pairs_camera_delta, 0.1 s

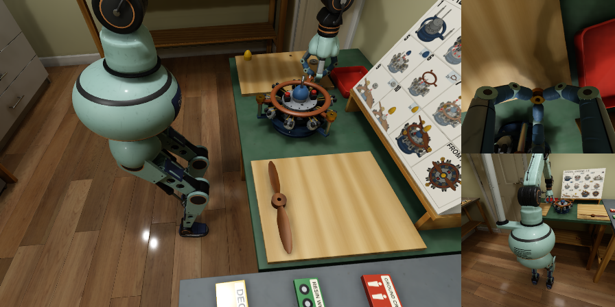R 290 -257 890, 2 67 74, 73 49 -47, 20, tips 0 -18 131, 15 8 131, -15 9 131. Base. Camera 1342, -4 -67 -74

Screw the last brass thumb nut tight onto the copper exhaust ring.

position x=+2 y=+7 z=+7 rotation rx=-0.1 ry=+0.4 rz=-0.4 grip=-15 thumb thumb_x=+0 thumb_y=+7 thumb_z=-5 index index_x=-9 index_y=-6 index_z=-7 middle middle_x=+8 middle_y=-6 middle_z=-6 | base forward=+0 left=+0 turn_left=+0.0
